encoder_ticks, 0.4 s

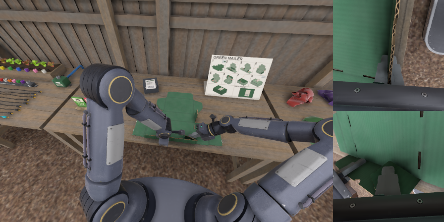R joints 37 47 37 113 -4 30 -5, 417 -83 49, 0 70 -71, 0 -71 -70, 0. L joints -32 43 -9 122 -56 21 -13, 392 63 20, 22 0 -98, -98 0 -22, 3. Torso joints 492. Base. Head 8 50. Camera 49 9 701, 64 9 -77, 14 -99 0
2464,2582,2473,3335,2005,2390,1995,0,1686,2533,1948,3442,1406,2286,1904,3,492,0,0,2048,2138,2617

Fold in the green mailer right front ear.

2463,2579,2473,3366,2007,2360,1996,0,1693,2536,1953,3439,1408,2287,1895,0,491,0,0,2048,2137,2617
